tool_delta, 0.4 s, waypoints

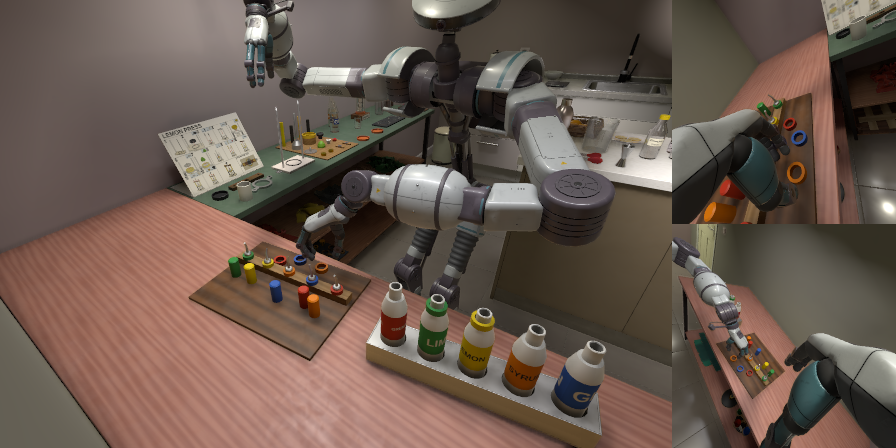R -229 162 1161, 0 100 0, -11 0 -99, 119, tips 21 -14 152, 30 130 154, 6 130 155. L -60 599 826, 1 100 0, 100 -1 -7, 49, tips 21 -23 153, 33 -93 155, 9 -93 154. Base. Camera 677, -2 52 85, 100 4 0

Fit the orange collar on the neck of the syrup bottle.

R501500499500500500500t500500500i500500500 L502490548501500501500t500501500i500500500 B500500500
